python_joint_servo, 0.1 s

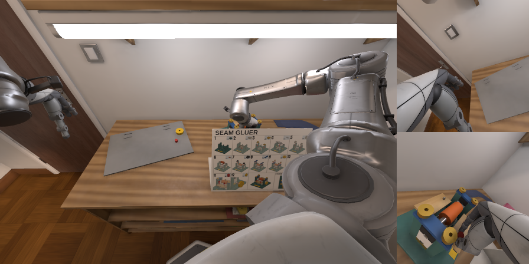R joints 67 89 -91 106 -120 83 -49, 470 -544 104, 0 0 -100, -1 -100 0, 4, tips 16 36 134, 19 63 136, 7 48 68, -11 47 60. L joints 74 57 -53 123 60 -95 77, 634 150 361, 0 0 -100, -100 0 0, 104, tips 9 10 133, 25 -112 135, 6 -113 135, -11 -113 131. Torso joints 752. Base. Head -30 44. Camera 126 -42 654, 62 -36 -70, -50 -86 0
right.servo_j([1.173, 1.553, -1.593, 1.847, -2.087, 1.441, -0.859])
right.gripper.move(0.004)
right.move_thumb(0.016, 0.036, 0.134)
right.move_index(0.019, 0.063, 0.136)
right.move_middle(0.007, 0.048, 0.068)
right.move_ring(-0.011, 0.047, 0.060)
left.servo_j([1.297, 0.987, -0.928, 2.155, 1.051, -1.655, 1.339])
left.gripper.move(0.104)
left.move_thumb(0.009, 0.010, 0.133)
left.move_index(0.025, -0.112, 0.135)
left.move_middle(0.006, -0.113, 0.135)
left.move_ring(-0.011, -0.113, 0.131)
torso.move(0.752)
base.move(0.000, 0.000, 0.000)
head.move(-0.526, 0.773)

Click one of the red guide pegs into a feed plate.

right.servo_j([1.165, 1.546, -1.596, 1.840, -2.092, 1.434, -0.855])
right.gripper.move(0.000)
right.move_thumb(0.019, 0.057, 0.126)
right.move_index(0.021, 0.042, 0.127)
right.move_ring(-0.011, 0.046, 0.061)
left.servo_j([1.297, 0.986, -0.928, 2.153, 1.051, -1.655, 1.339])
